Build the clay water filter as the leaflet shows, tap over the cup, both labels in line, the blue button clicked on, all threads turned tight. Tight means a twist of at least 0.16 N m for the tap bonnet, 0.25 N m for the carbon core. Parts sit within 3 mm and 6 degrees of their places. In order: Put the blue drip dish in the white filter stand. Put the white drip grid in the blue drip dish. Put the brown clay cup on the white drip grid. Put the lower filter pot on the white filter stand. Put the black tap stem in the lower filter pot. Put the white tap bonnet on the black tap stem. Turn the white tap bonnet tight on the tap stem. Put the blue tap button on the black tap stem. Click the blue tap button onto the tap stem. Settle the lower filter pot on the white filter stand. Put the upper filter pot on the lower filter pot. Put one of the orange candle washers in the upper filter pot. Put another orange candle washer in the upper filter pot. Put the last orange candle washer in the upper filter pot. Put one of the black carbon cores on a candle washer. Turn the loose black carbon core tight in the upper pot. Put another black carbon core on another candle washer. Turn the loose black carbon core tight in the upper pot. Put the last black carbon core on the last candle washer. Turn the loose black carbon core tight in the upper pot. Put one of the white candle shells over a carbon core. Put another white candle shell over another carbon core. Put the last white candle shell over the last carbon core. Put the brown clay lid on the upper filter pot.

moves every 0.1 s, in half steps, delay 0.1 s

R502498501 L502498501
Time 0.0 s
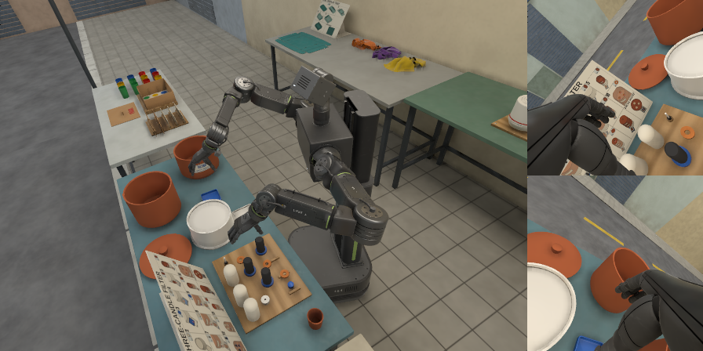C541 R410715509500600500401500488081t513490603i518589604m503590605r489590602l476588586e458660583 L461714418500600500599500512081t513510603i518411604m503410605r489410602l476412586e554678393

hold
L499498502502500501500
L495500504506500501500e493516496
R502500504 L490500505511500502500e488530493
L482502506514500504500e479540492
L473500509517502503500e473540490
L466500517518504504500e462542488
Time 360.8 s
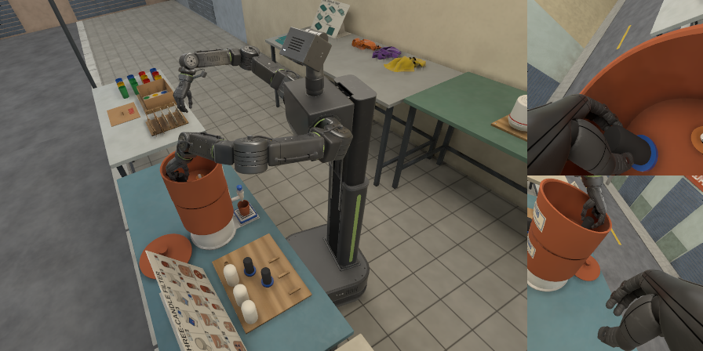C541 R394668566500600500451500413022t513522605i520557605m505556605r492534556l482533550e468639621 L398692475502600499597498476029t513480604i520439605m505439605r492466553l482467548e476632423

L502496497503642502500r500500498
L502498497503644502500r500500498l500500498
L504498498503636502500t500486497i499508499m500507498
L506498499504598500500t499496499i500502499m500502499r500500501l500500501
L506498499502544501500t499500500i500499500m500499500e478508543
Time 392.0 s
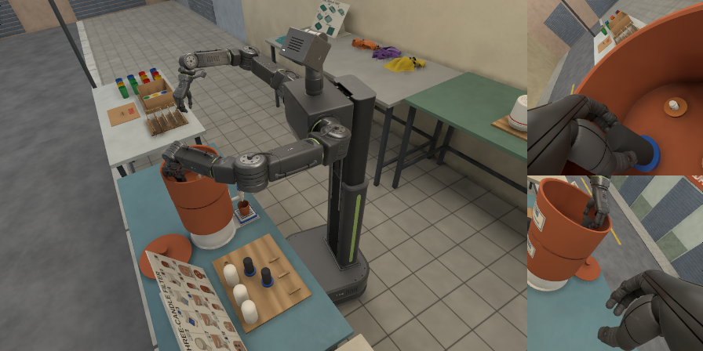C541 R394668566500600500451500413022t513522605i520557605m505556605r492534556l482533550e468639621 L397692475500600500562500421028t518481604i519439605m505441605r492466551l482467546e476644419

L507498500502546501500
L507498500502526501500t491480494r500500498l500499498
hold
Lt489481494r500499498
hold
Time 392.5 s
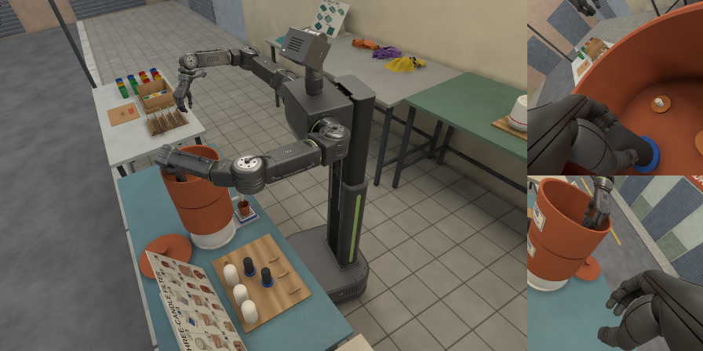C541 R394668566500600500451500413022t513522605i520557605m505556605r492534556l482533550e468639622 L397692475500600500541501409027t519480604i519439605m504441605r492466548l482466543e473649423

Lt487481494l500499499
L506498499500500500500
hold
Li500512498r500499500
hold
L506498499500500500500
hold
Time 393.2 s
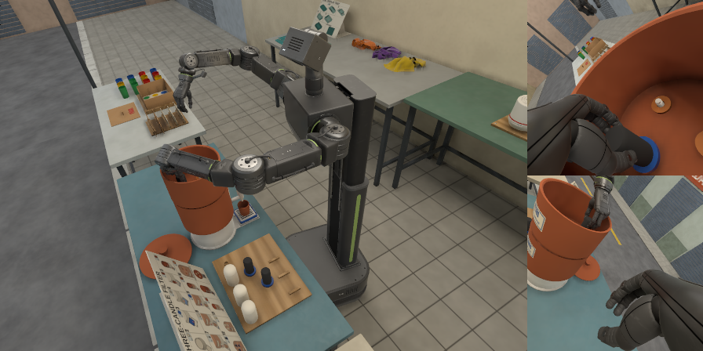C541 R394668566500600500451500413022t513522605i520557605m505556605r492534556l482533550e468639622 L397692475500600501542501409028t518481604i520439605m504441605r492465547l482465542e473649423

hold
hold
L506498499499496502500t493486496i500508498m501506498
L506498499497490501500t497496500i500502500m501502500
L506498499497484501500t500501500i500499500m500499500
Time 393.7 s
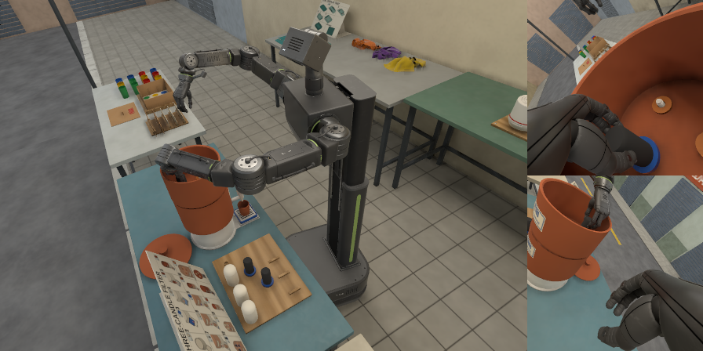C541 R394668566500600500451500413022t513522605i520557605m505556605r492534556l482533550e468639622 L397692475500600501544501410028t518481604i521439605m504441605r492464547l482465542e473649423

L506498499500482500500t500501500i500499500m500499500
L504498498500486500500t500502500i500498500m500498500
L504492498t500502500i500497500m500498500
L505456496500496500500t499506500i500494500m500494500r500500501l500500501
L513416491500496500500t498502500i500498500m501497500r500500502l500501503
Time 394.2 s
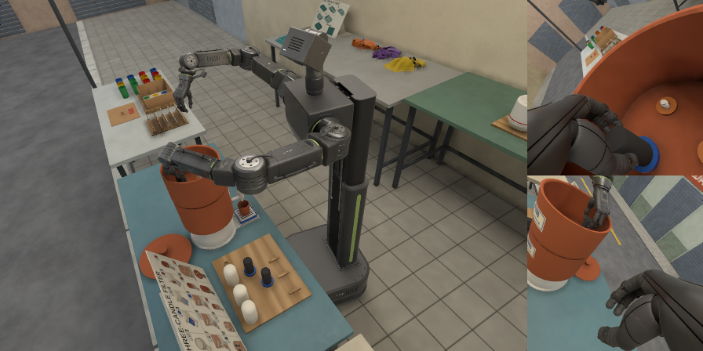C541 R394668566500600500451500413022t513522605i520557605m505556605r492534556l482533550e468639621 L397692475500600500552500415035t517484605i521436606m503437605r492464547l482465542e474647421

L529390476500488500500t497507500i499494500m501493500r500501503e525440475
L553392457500480500500t497505500m501495500r500503504l501502504e548432450
L576416432500470500500r500501505l500501503
L595446416500464500500t498502500m501498500l500500503
L606470406500460500500r500499503l500500502
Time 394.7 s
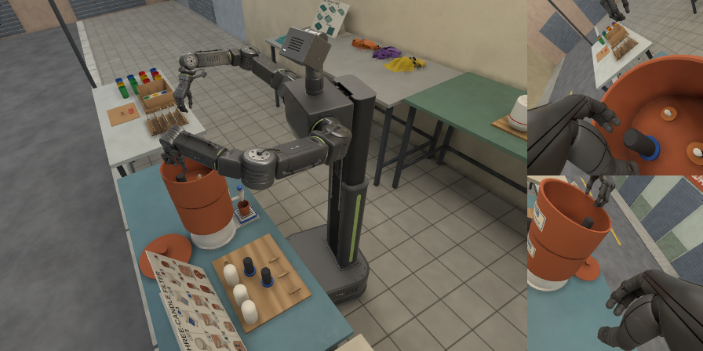C541 R394668567500600500451500413022t513522605i520557605m505556605r492534556l482533550e468639621 L406672467500600500563500422049t514491605i520429606m505430605r492466553l482467547e482636413

L610482403501458498500r500500502
L611488402501456498500e622484418
L611488402501456498500l500500501
L611490402501456498500
L610492403499456497500
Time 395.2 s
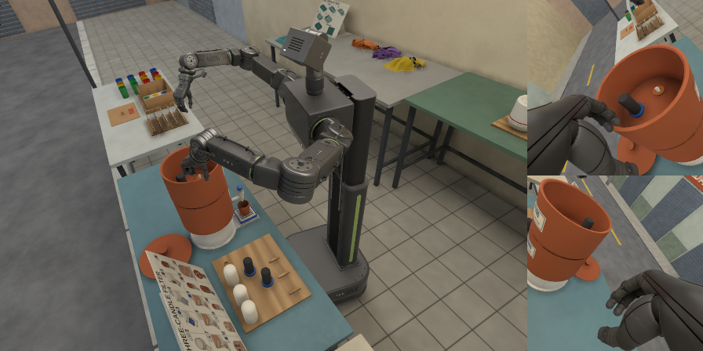C541 R394668566500600500451500413022t513522605i520557605m505556605r492534556l482533550e468639621 L430668445499600500585501448050t513492605i520429606m505429605r492466555l482467549e512632391

L610506403499456497500l501501501
L605524407499458497500
L593556419501464498500
L575586433500470500500
L552614455498480499500
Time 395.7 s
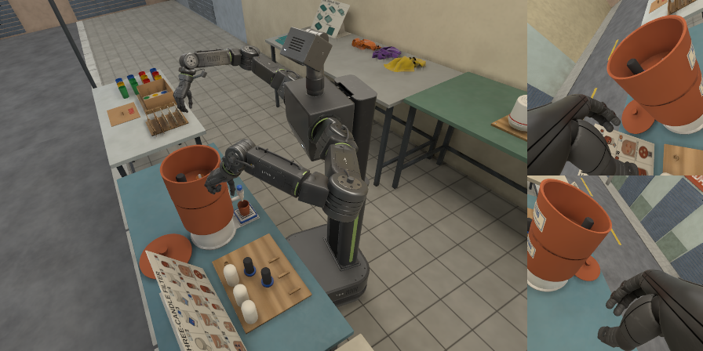C541 R395667566500600500451500413022t513522605i520557605m505556605r492534556l482533550e468639621 L449673429499600500596501472050t513492605i520429606m505429605r492466555l482468550e533639384

L530632474499488497500
L514640490
L507642497e498524499
L504642500e487520499
L504642500e475520499
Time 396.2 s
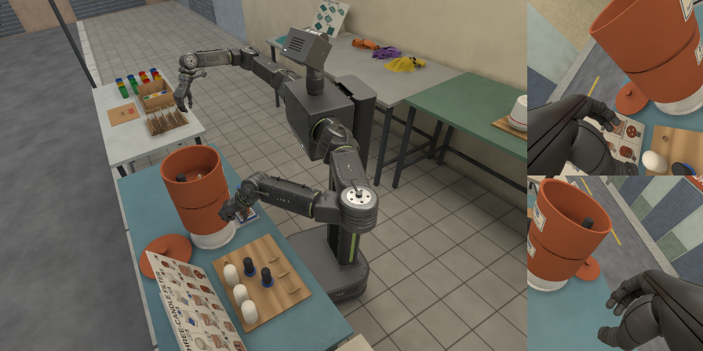C541 R394668566500600500451500413022t513522605i520557605m505556605r492534556l482533550e468639621 L454704424500600500598500479050t513492605i520429606m505429605r492466555l482468550e542650382

L504642500e465524499
L503642499
L503644499
L502642501
L503632502
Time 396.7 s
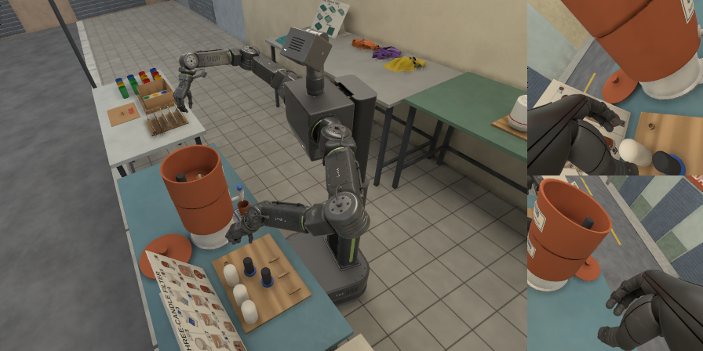C541 R394668566500600500451500413022t513522605i520557605m505556605r492534556l482533550e468639621 L454731424501600500598499479050t513492605i520429606m505429605r492466555l482468550e536655382

L503618502
L502594501
L502568501
L502538501
L503516499
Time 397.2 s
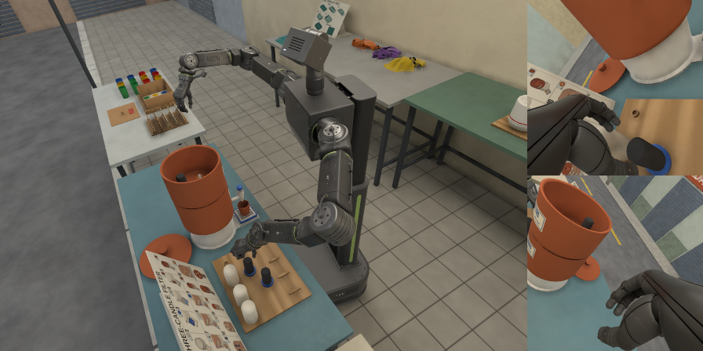C541 R394668566500600500451500413022t513522605i520557605m505556605r492534556l482533550e468639621 L454753424501600500598499479050t513492605i520429606m505429605r492466555l482468550e527665384

hold
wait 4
L499498502
hold
hold
hold
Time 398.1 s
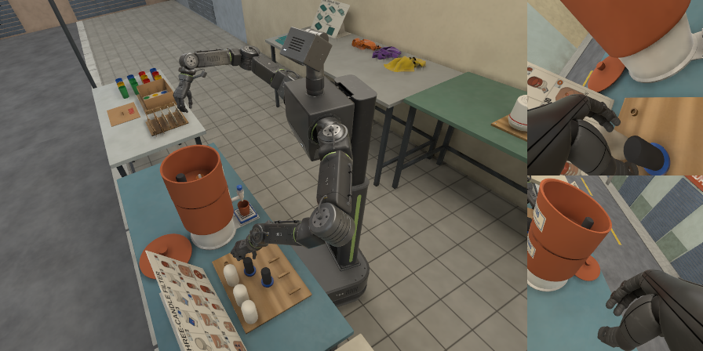C541 R394668566500600500451500413022t513522605i520557605m505556605r492534556l482533550e468639621 L454754424500600500598500479050t513492605i520429606m505429605r492466555l482468550e527666385

L502514504
L504530505
L504540505e483524508
L503540502e486522508
L502534501501500503500e486520508
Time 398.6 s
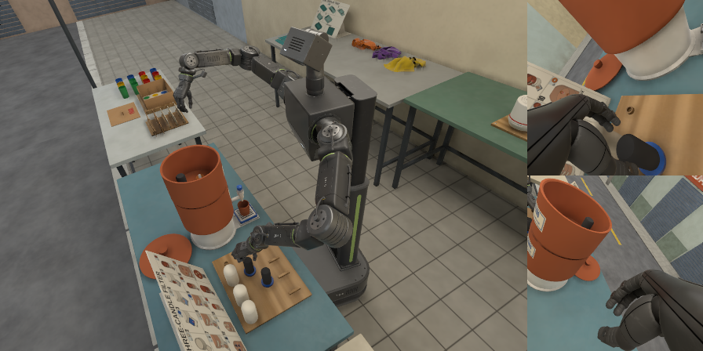C541 R394668566500600500451500413022t513522605i520557605m505556605r492534556l482533550e468639621 L454759424500600500598499479050t513492605i520429606m505429605r492466555l482468550e525668385

L502528501e489518507
L502522501e491518506
L502516501
L502510501
hold
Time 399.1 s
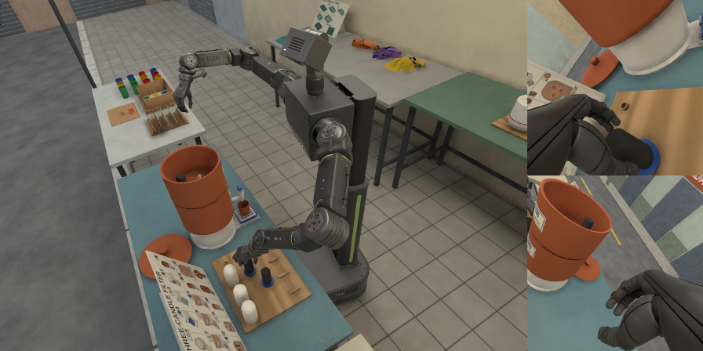C541 R394668566500600500451500413022t513522605i520557605m505556605r492534556l482533550e468639621 L454764425499600500598501479050t513492605i520429606m505429605r492466555l482468550e524672386

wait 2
Lt500498500i500502500m500503500
Lt500492500i500507500m500508500
Lt500489500i500511500m500512500
Lt500489500i500511500m500510500
Lt500496499i500502499m500502499
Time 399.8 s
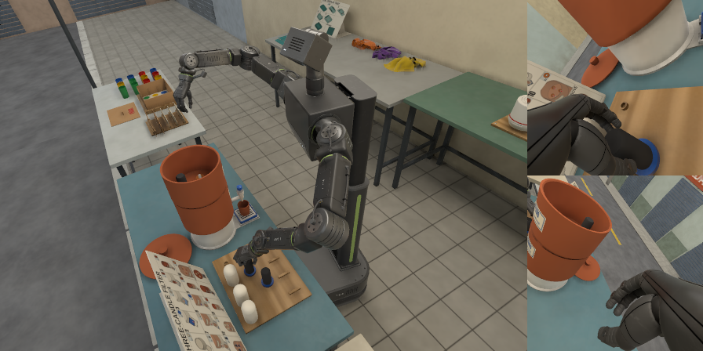C541 R394668566500600500451500413022t513522605i520557605m505556605r492534556l482533550e468639621 L454765425499600500598501479037t513486605i520435606m505436605r492466555l482468550e524672386

Lt500491498i500503499m500504498r500500498l500500498
Lt501484495i499505498m500507497
Lt501484496i499507499m500509498r500500497
L503492499t501484496i499509498m500511497l501500498
L503456499r500500498
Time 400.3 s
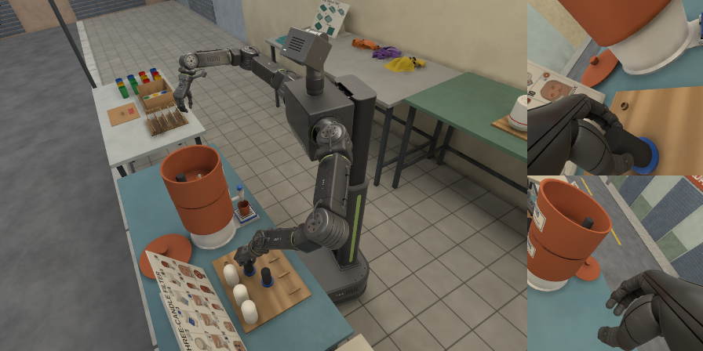C541 R394668566500600500451500413022t513522605i520557605m505556605r492534556l482533550e468639621 L454765425499600500598501479029t513481604i519439605m505438605r492466553l482467549e524672387

L503414499r500500498l501500498
L502380501m499510497r500500498l500500498
L502364501
L502356501r500500498l500500498
L502354501e544438490
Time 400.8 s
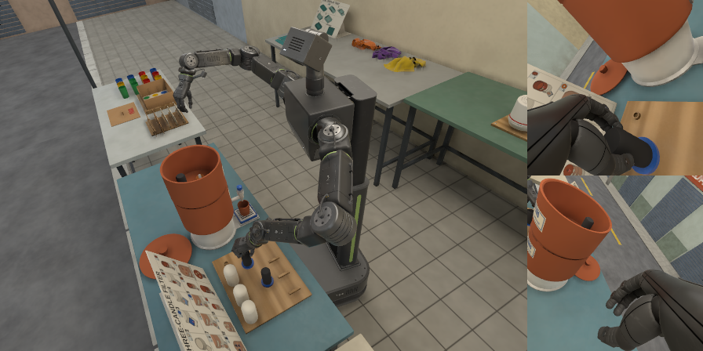C541 R394668566500600500451500413022t513522605i520557605m505556605r492534556l482533550e468639621 L454748424499600500598501479029t513481604i520440605m505439605r492466550l483467546e529663384

L502354501
L503356502r499499498l500499499
L504356500
L503356499
L503354499
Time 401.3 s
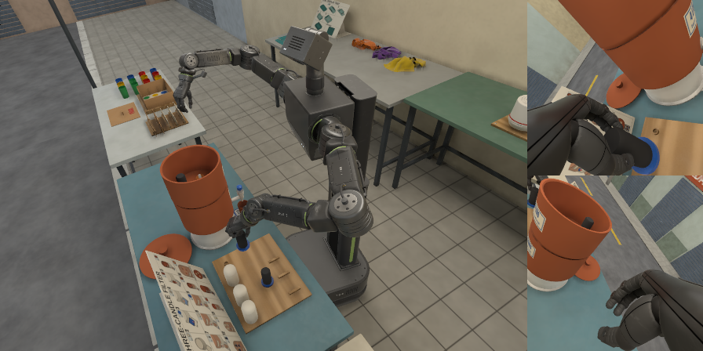C541 R394668566500600500451500413022t513522605i520557605m505556605r492534556l482533550e468639621 L454718425499600500598501479029t513481604i520440605m505439605r492466548l482467544e539653382

L502354501
L502354501t500484496r500499499l500499499
L502354501e498464503
L501354503e490454505
L499354506498498499500e477450507
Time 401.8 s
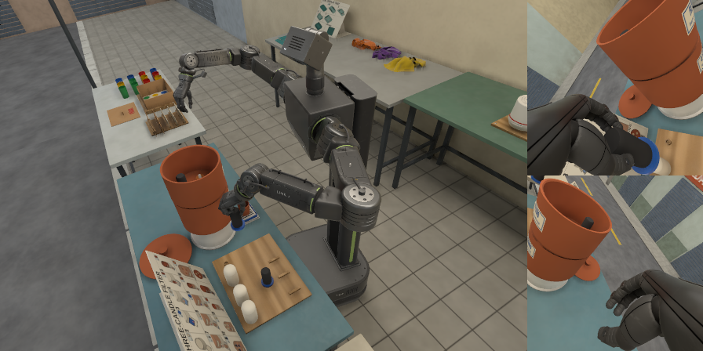C541 R394668566500600500451500413022t513522605i520557605m505556605r492534556l482533550e468639621 L454688425499600500598501479029t513481604i520440605m505439605r491465547l482466543e543647382

L489360521498494499500e459442510
L477370540500488500500e440430517
L459396569500480500500e418418526
L445422593500474500500e400410539
L434456610500470500500e389410553
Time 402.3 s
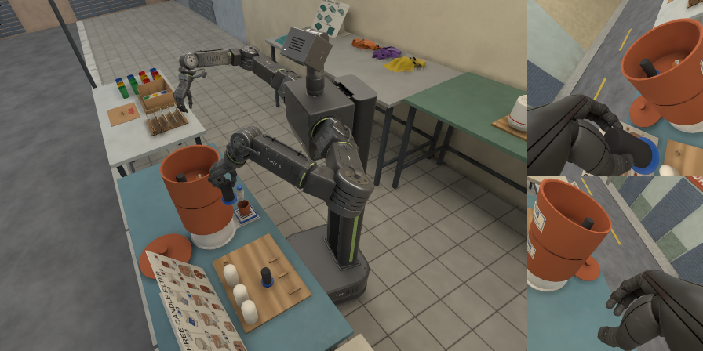C541 R394667566500600500451500413022t513522605i520557605m505556605r492534556l482533550e468639621 L450660430500600500599500484029t513481604i520440605m505439605r491465547l482465543e534634385

L427480617502468501500e389404572
L427498622502466501500e388408588
L427502622501466503500e392408605
L427506622501466503500e397416620
L426506619501466503500e400430631
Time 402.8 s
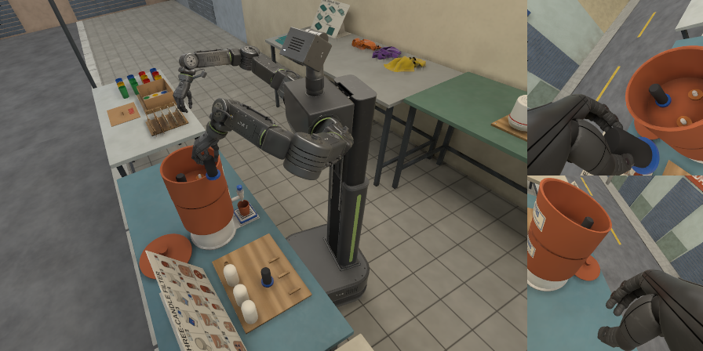C541 R394668566500600500451500413022t513522605i520557605m505556605r492534556l482533550e468639621 L435655454501600500600499508029t513481604i520440605m505439605r491465547l482465543e511615400

L426506619499466502500e409438646
L424506618499466502500e415458652
L426506619501466503500e417478656
L428510615501466503500e421502649
L438526600501470503500e429520628
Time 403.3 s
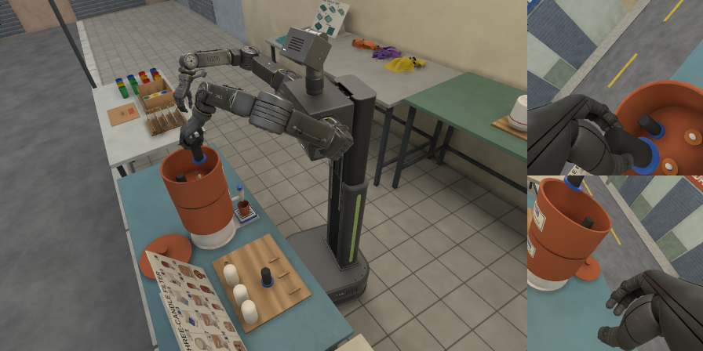C541 R394668566500600500451500413022t513522605i520557605m505556605r492534556l482533550e468639621 L419656479501600499595500532029t513481604i520440605m505439605r491465547l482465543e492602430

L452546576502476501500e441532602
L471554546
L486550519
L498530503
Lt499484496r500499500l500499500
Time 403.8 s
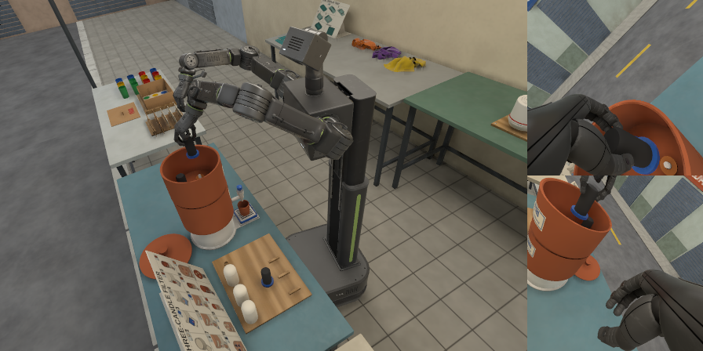C541 R394668567500600500451500413022t513522605i520557605m505556605r492534556l482533550e468639621 L409664495501600500589500546029t513481604i520440605m505439605r491465547l482465543e480607449

L504504498
hold
hold
hold
hold
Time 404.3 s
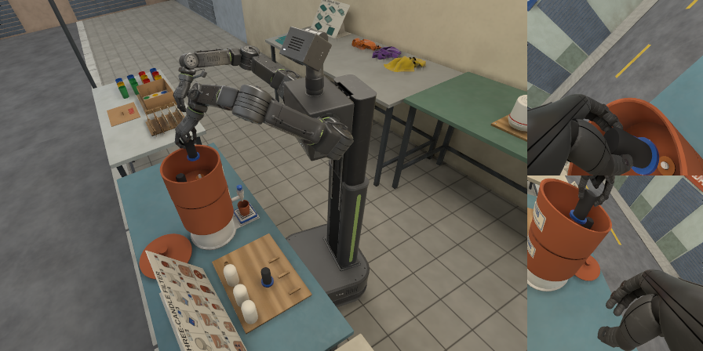C541 R394668566500600500451500413022t513522605i520557605m505556605r492534556l482533550e468639621 L409666495500600500589500546029t512481604i519440605m505439605r492464547l481465543e480608450

hold
L506496494
hold
hold
L504498498
hold
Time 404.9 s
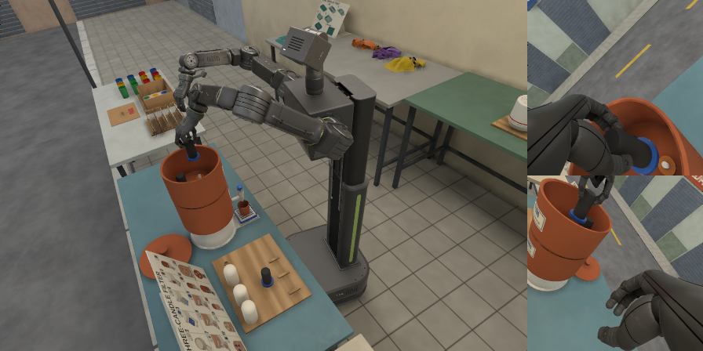C541 R394668566500600500451500413022t513522605i520557605m505556605r492534556l482533550e468639621 L409666495500600500589500546029t512481604i519441605m505439605r492464547l481464543e480608449

hold
L503534499
L504568498499498502500t502484496i499507499
L502590497e477532507
L502588497e473542502
L501576498502500501500e473546495
L506564499t500487497i500506498m500509497e475544494
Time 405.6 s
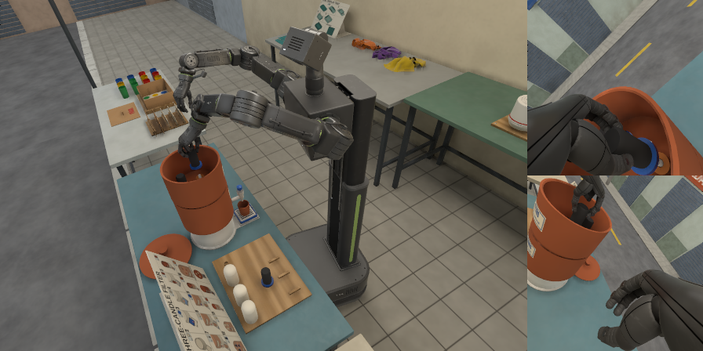C541 R394668566500600500451500413022t513522605i520557605m505556605r492534556l482533550e468639621 L408679494500600499588501547029t513482604i519440605m505439605r492464547l481464543e477612449

L504546498t500489498i500505499m500507498
L504530498
L503520499
L503516499i499504499
L503516499
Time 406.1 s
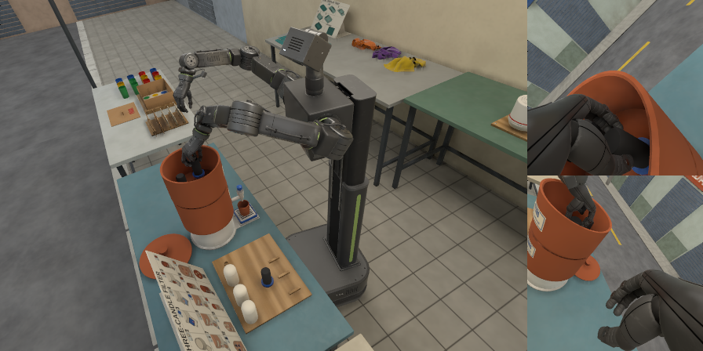C541 R394668566500600500451500413022t513522605i520557605m505556605r492534556l482533550e468639621 L409689495500600500588500547030t513482604i520440605m505439605r492464547l481464543e474618448

L504514498
hold
L504504498t500487497i500505499m500508498
Lt501484496i500506499
Lt501482496m500509498
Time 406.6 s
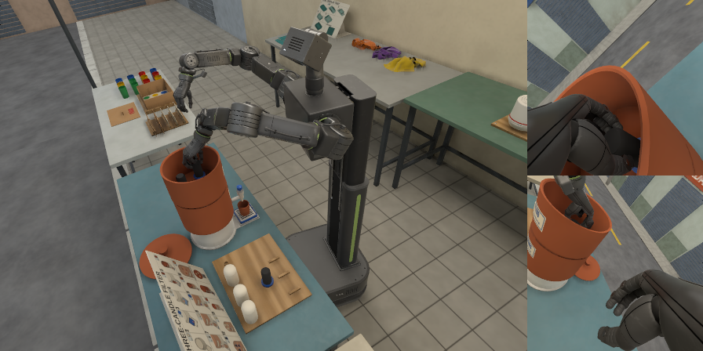C541 R394668567500600500451500413022t513522605i520557605m505556605r492534556l482533550e468639621 L409691495499600500588501547030t513483604i520441605m505440605r492464547l481464543e473619449

Lm500509497
hold
L504500498500524500500t501480495i499507499m500510497
L504502498500568500500i499507498e504522434
L504502498500610500500t500479494i499508498
L504502498500634500500
L505500496500642500500
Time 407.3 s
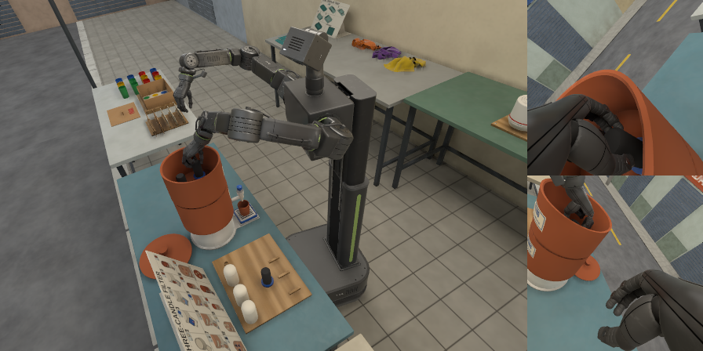C541 R394668566500600500451500413022t513522605i520557605m505556605r492534556l482533550e468639621 L409692495500600500600500509029t513482604i520441605m505440605r492464547l481464543e474623435

L505500496500642500500
L502500497502640501500
L500500496502638501500
L500500496503638502500
L501502494503640502500e464592539
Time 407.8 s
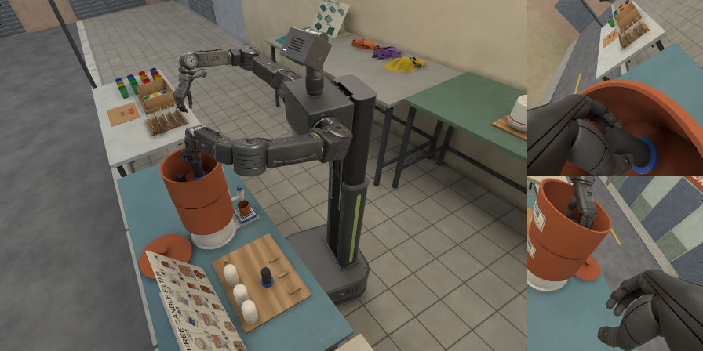C541 R394668566500600500451500413022t513522605i520557605m505556605r492534556l482533550e468639621 L409692495501600498569498427029t514482604i520441605m505440605r492464547l481464543e475637424

L500502496504628500500t499488497i499505499m500506498
L500500496504588500500t499498500i500501500m500501500
L499500497503530499500t499501500i500499500m500499500
L500500496500458500500t498502500i500499500m500498500e515480472
L502500497500404500500t498502500i500499500m500498500
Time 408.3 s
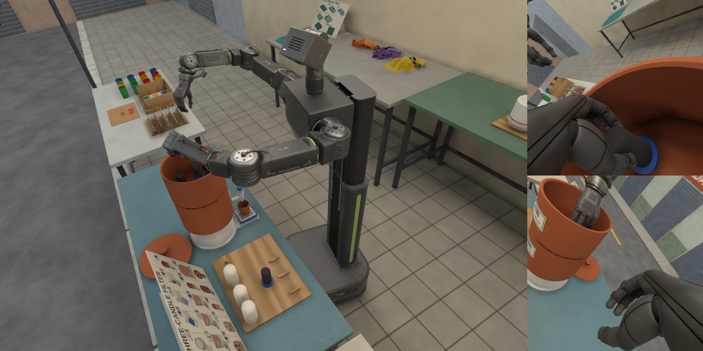C541 R394668567500600500451500413022t513522605i520557605m505556605r492534556l482533550e468639621 L409692494500600500503500400032t516483605i521439605m505439605r492464547l481464543e470649430

L504498498502374501500t499502500i500498500m500498500e539408449
L506496501503366502500t499505500i499495500m500495500r500500501l500501502
L506496501503366502500i499494500r500501503
L506498501503368502500t499503500i499496500l501502504e512400545
L503498502503366502500i500499500r500502505l500501502e497446554
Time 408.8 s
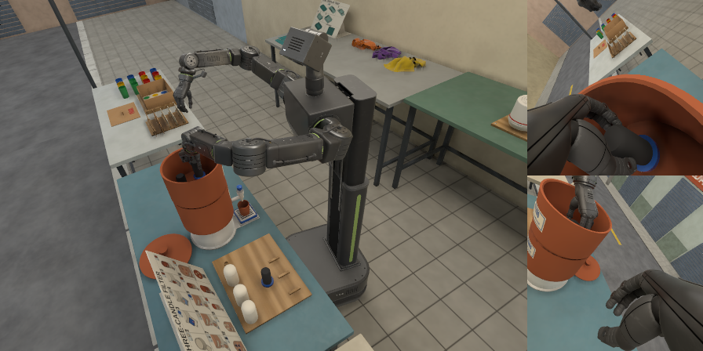C541 R394667566500600500451500413022t513522605i520557605m505556605r492534556l482533550e468639621 L409692494500600499573499432041t514488605i520434605m505434605r492464548l481465544e475631425

L500498500503360502500t499498500i500503500m500502500r500501506l501501505
L498496499501356503500t500493500
L498494499501362503500t500497500i500502500
L502496501498400503500t500495500i500505500m500505500
L504496500499450502500t500501500e489498547
